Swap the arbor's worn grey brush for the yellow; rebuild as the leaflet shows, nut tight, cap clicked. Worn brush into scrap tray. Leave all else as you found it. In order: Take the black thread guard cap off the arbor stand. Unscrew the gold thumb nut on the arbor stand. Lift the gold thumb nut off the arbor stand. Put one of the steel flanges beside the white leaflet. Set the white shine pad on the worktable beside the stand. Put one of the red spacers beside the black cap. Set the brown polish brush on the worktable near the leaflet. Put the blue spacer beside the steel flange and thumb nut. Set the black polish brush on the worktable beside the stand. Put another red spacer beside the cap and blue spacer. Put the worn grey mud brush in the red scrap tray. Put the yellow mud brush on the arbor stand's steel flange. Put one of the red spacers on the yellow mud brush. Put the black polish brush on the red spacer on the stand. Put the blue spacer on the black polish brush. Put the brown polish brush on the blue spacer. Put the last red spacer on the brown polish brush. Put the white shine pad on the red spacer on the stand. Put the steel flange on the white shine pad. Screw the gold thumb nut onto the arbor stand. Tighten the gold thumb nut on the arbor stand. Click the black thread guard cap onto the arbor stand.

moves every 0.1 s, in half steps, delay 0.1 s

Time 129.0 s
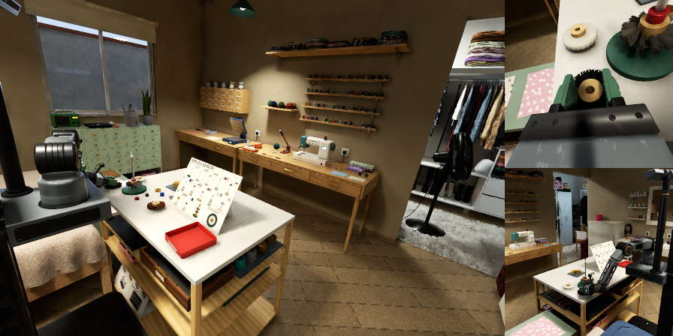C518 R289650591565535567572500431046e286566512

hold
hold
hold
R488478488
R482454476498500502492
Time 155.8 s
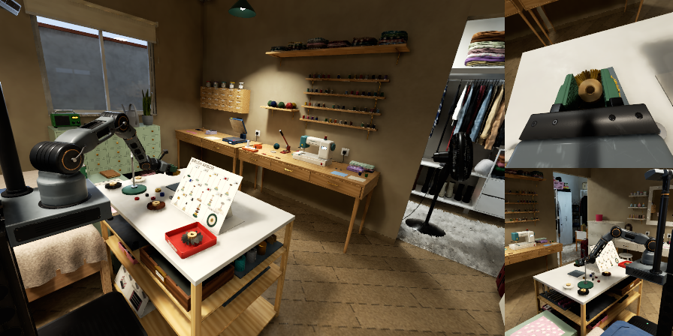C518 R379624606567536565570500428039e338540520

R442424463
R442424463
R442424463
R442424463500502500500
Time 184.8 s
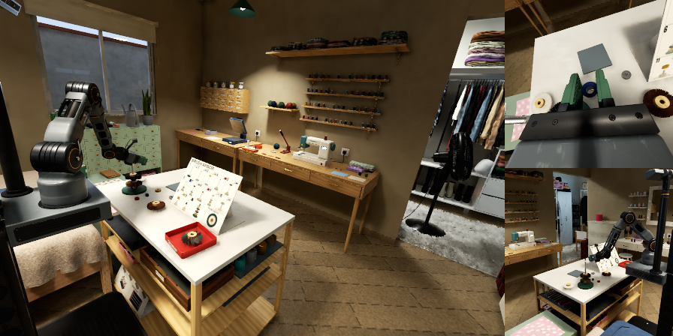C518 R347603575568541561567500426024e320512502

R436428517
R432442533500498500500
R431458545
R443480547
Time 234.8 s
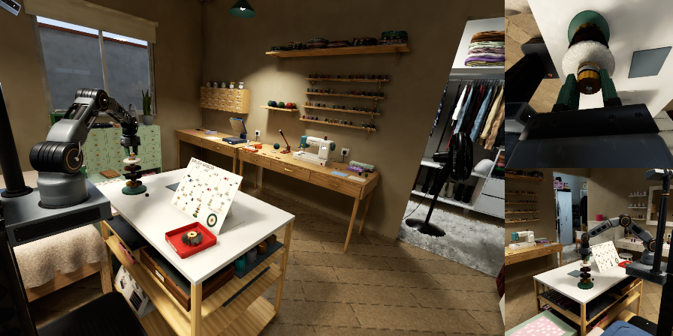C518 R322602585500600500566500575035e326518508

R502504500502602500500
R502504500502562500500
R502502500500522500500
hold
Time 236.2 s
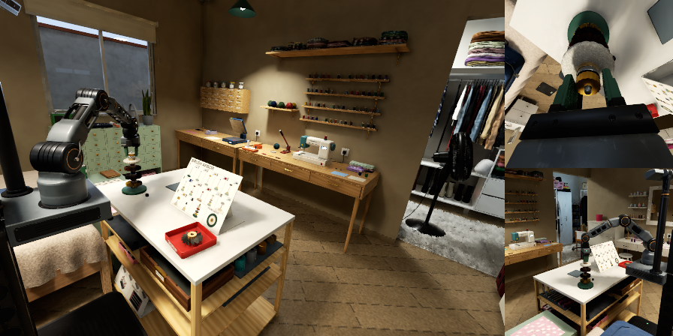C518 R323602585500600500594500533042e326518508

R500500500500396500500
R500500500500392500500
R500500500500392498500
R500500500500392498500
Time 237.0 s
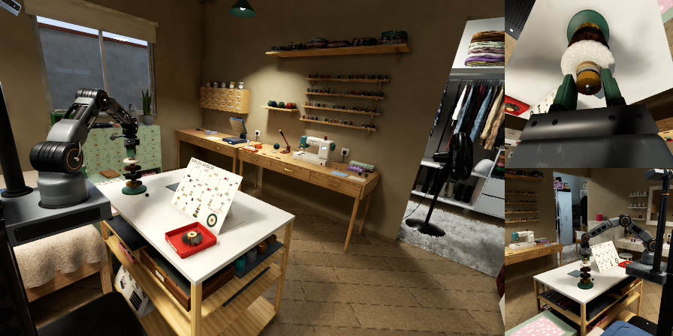C518 R322603585500600500461500592042e326518508

R502500500498392500500
R502500500500392500500
R500498500500392500500
R500498500500392498500
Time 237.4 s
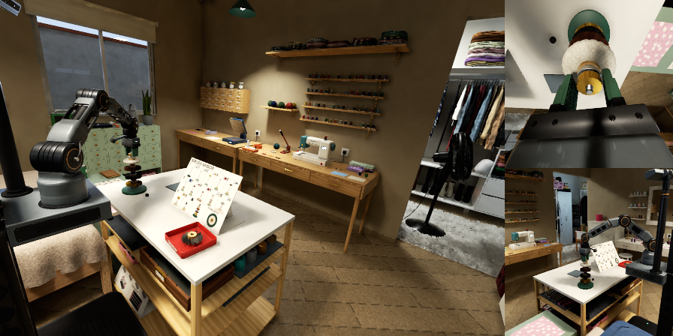C518 R323603585500600500406500533042e326518508

R500500500500392500500
R500500498500392500500
R500500500500392500500
R500500500500392500500
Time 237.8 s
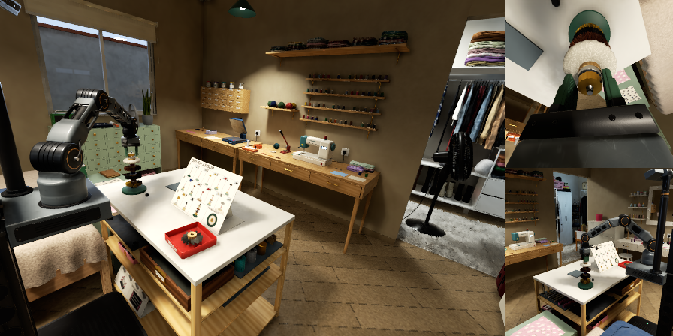C518 R323602585500600500412500452042e326518508

R500500500500392500500
R500500500500392500500
R500500500500392498500
R500500500500392498500
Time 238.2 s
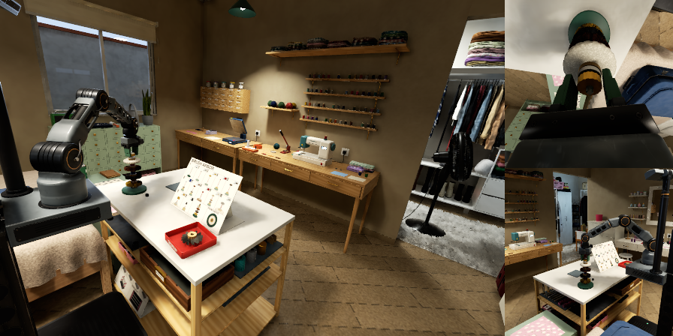C518 R323602585500600500477500403042e326518508

R500500500500392500500
R500500500500392500500
R500500500500392500500
R500500500500392500500
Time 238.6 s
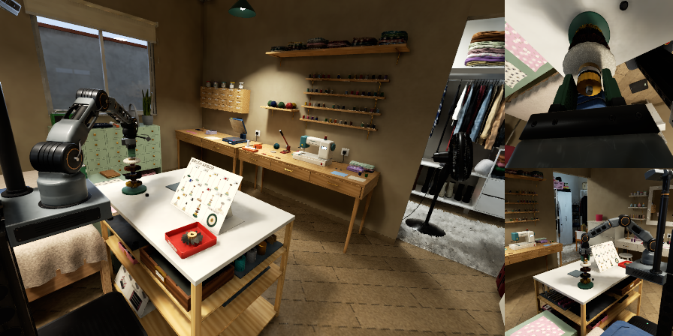C518 R322603585500600500557500418042e326518508

R502498500500392500500
R502500498500400500500
R500500500500438500500
hold
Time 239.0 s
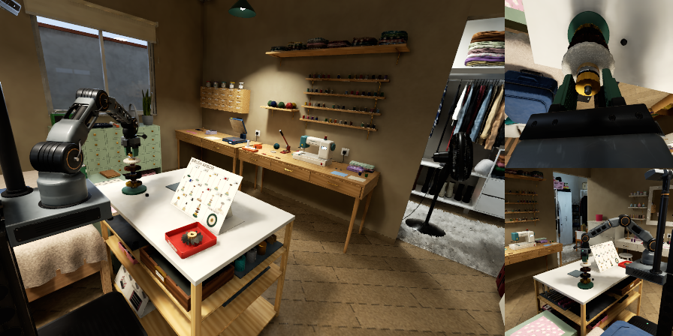C518 R323603585500600500598500479042e326518508

R500500500500498500500
R500500498500500500460
R500498500500500500460
R500500500500500500460
hold
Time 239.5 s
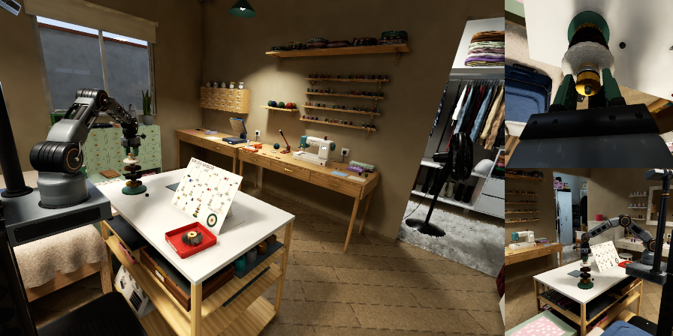C518 R323602585500600500599500483042e326518508

R500500500500500500462
hold
R502500500500508500500
R502500500500548500500
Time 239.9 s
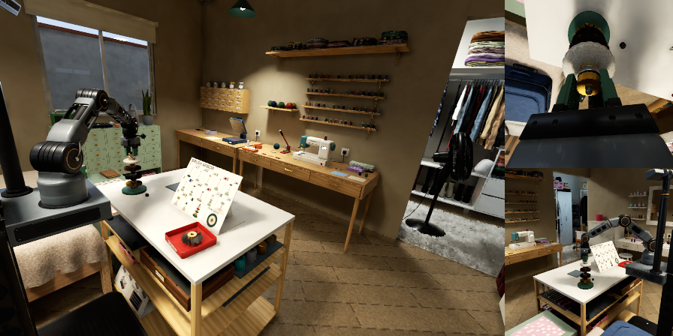C518 R322602585500600500599500483035e326518508

R502500500500588500500
R502500500500604500500
R502500500500608500500
R500500500500608500500
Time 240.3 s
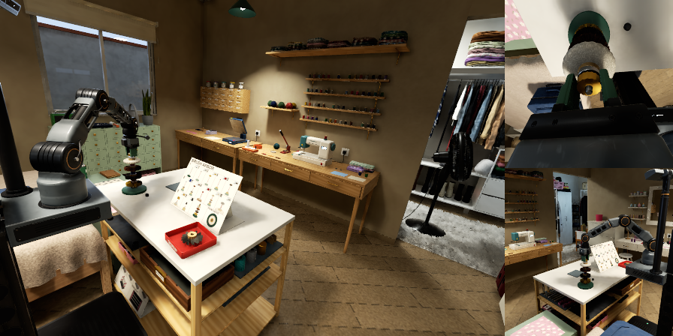C518 R322602585500600500575500434035e326518508

R500500500500608500500
R500500500500608500500
R500500500502608500500
R500500500502608500500
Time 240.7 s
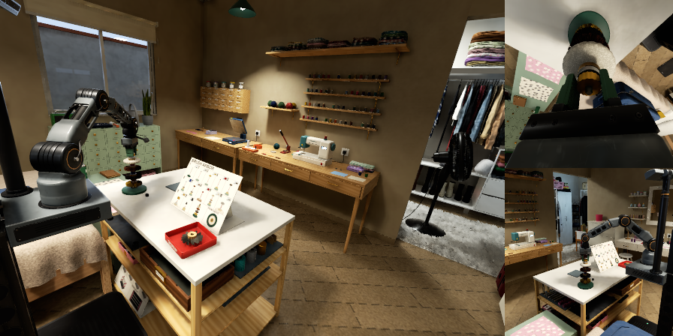C518 R322603585500600499501499400035e326518508

R502500500502608500500
R502500502502608500500
R502500502502608500500
R502500502502608500500
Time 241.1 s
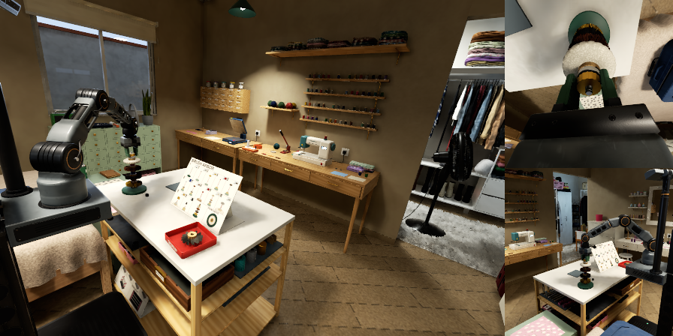C518 R322603585500600499426500432035e326518508

R502500502502608500500
R502500502502608500500
R502500502502608500500
R502500502502608500500
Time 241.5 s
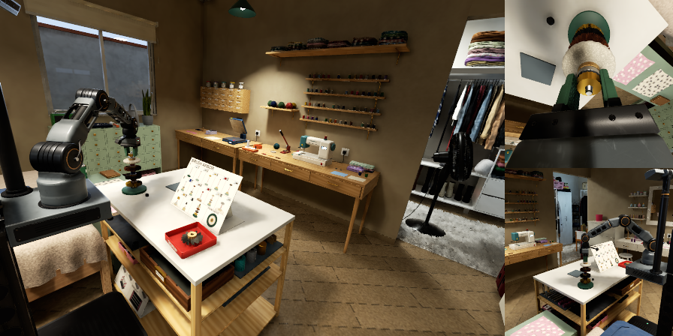C518 R322603585500600499400500509035e326518508

R502500502502610500500
R502500502502608500500
R502500502502608500500
R502500502502608500500
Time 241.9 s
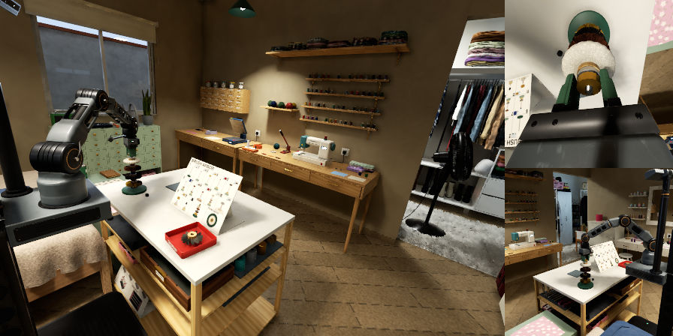C518 R322603585500600500440500580035e326518508

R502500502502608500500
R504500500502608500500
R504500500502608500500
R504500500502610500500
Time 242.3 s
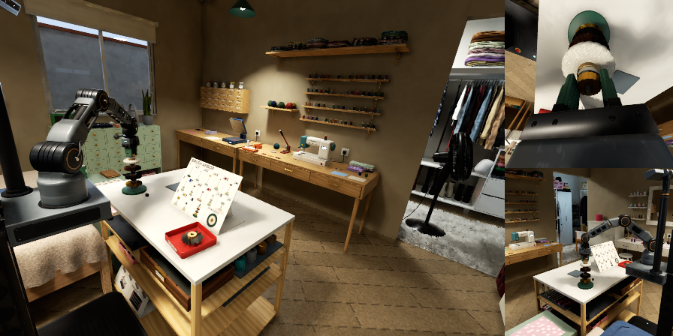C518 R322603585500600499519501598035e326518508

R504500500502608500500
R502500500500608500500
R502500500500600500500
R502500500500562500500
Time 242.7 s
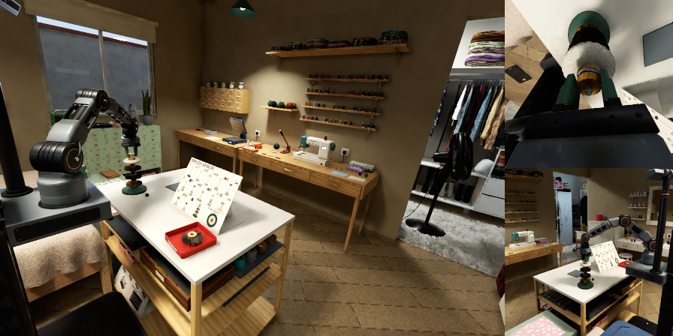C518 R322603585500600500586501551035e326518508

R502500500500522500500
hold
hold
R502500500500498500510
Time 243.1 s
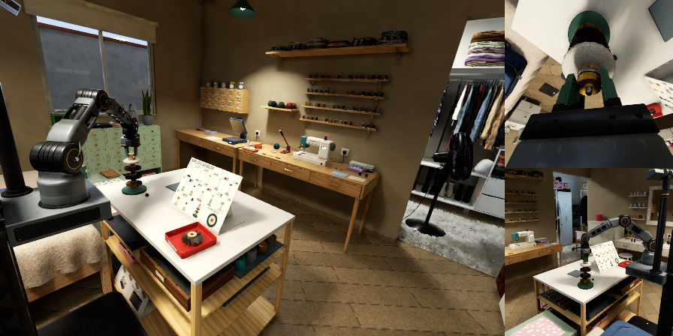C518 R322603585500600500597500525035e326518508

R502500500500498500507
hold
hold
R500500500500492500500
R500500500500454500500
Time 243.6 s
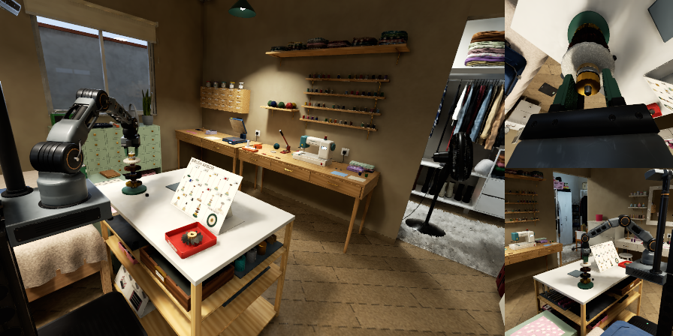C518 R323603585500600500597500526042e326518508

R500500500500412500500
R500500498500394500500
R498500498500392500500
R498498500500392500500
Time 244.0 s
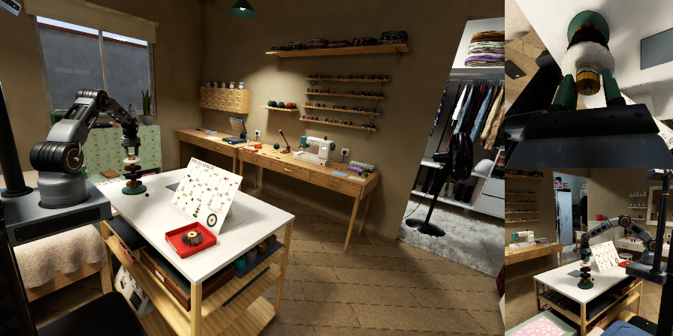C518 R323603585500600500568501573042e326518508

R500498500500392500500
R502500500500392500500
R502500500500392500500
R502500500500392500500
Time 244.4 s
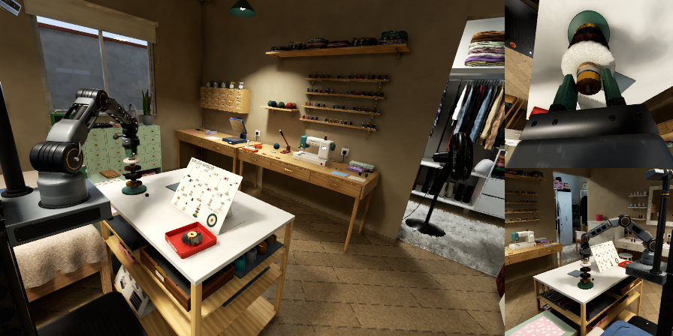C518 R322603585500600500491500600042e326518508

R500500500500392500500
R500500500500392500500
R500500500500392500500
R500500500500392500500
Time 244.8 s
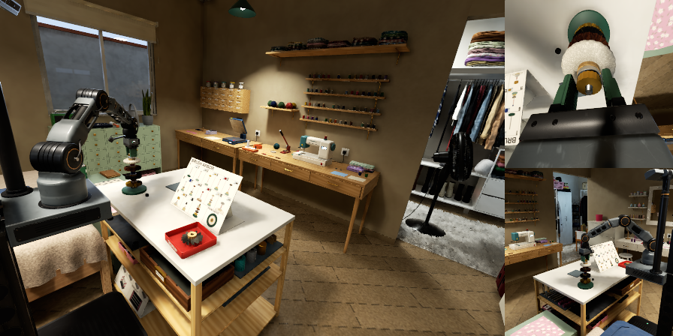C518 R322603585500600500420500560042e326518508

R500500500500392498500
R500500500500392498500
R500500500500394500500
R500500500500394500500
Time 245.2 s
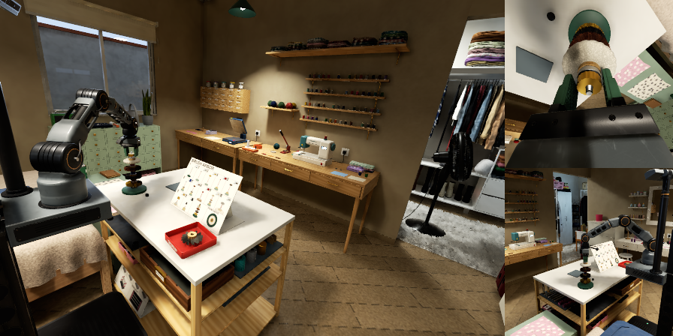C518 R322603585500600500402500481042e326518508

R502498500500392500500
R500498500500390500500
R500500500500392500500
R500500500500392500500
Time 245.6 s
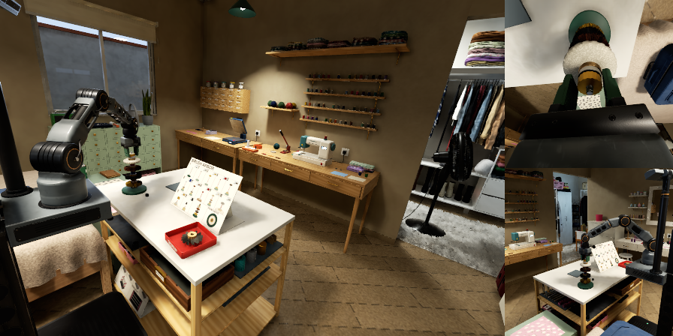C518 R323603585500600500448500415042e326518508

R500500500500392498500
R500500498500392498500
R500500498500392500500
R500500500500392500500
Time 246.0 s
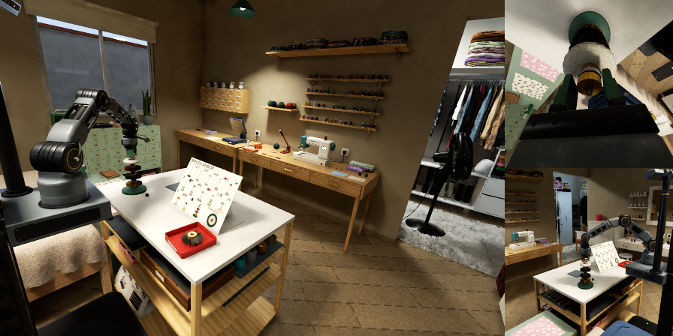C518 R322603585500600500529500404042e326518508

R500500500500392500500
R500500500500392500500
R502500500500400500500
R502500500500438500500
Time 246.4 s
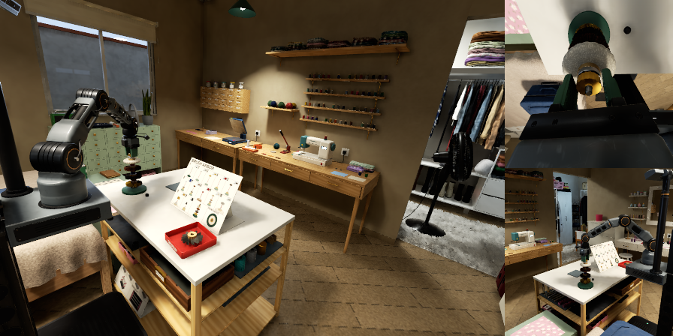C518 R322603585500600500590500457042e326518508

hold
R500500500500498500500
R500500500500500500460
R500500500500500500460
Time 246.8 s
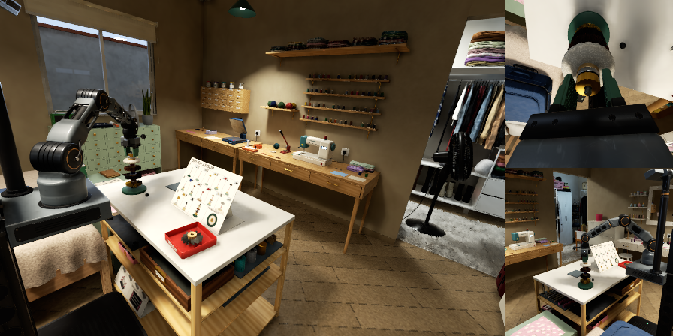C518 R323603585500600500599500483042e326518508

R500498500500500500460
R500498500500500500461
hold
hold
R502498500500508500500
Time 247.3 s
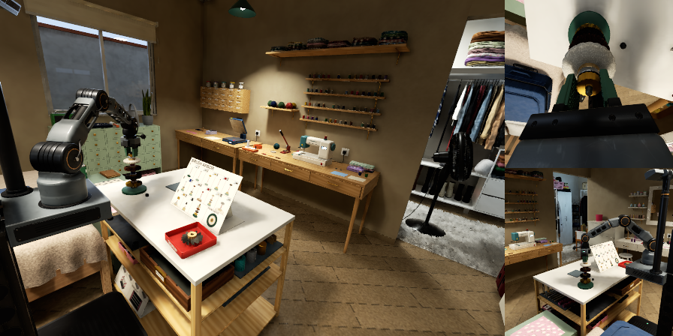C518 R322603585500600500599500483035e326518508

R502498500500548500500
R502498500500588500500
R502498500500604500500
R500498500500608500500
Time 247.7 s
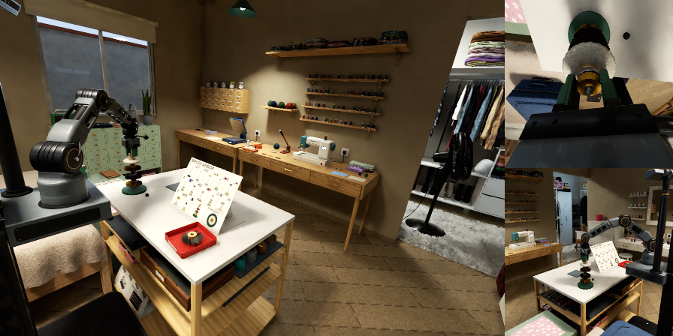C518 R322603585500600500587500450035e326518508

R500498500500608500500
R500498500500608500500
R500498500500608500500
R500498500500608500500
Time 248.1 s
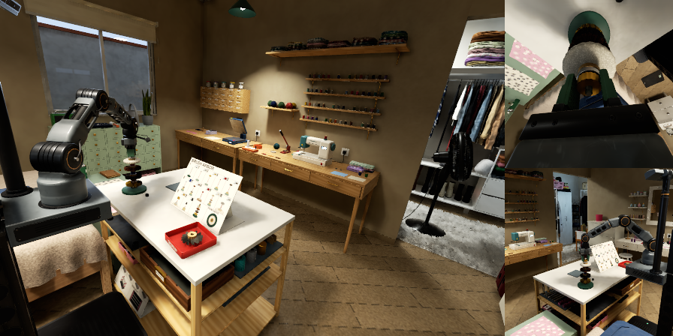C518 R322603585500600500522500402035e326518508

R502498500500610500500
R502498500500608500500
R502498502502608500500
R502498502502608500500
